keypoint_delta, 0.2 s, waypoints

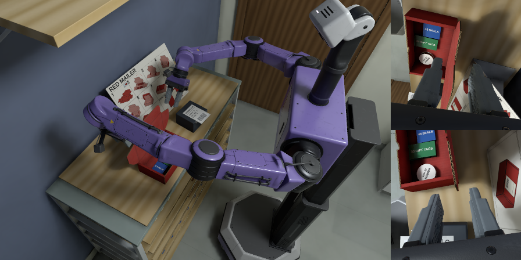R -90 873 880, -28 81 -51, -88 0 48, 36. L -243 786 596, 11 97 23, -89 -1 45, 36. Base. Camera 1927, 2 77 64, 100 -2 0

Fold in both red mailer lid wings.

R500500500500501500500501500 L500554501501500500501500500 B500500500
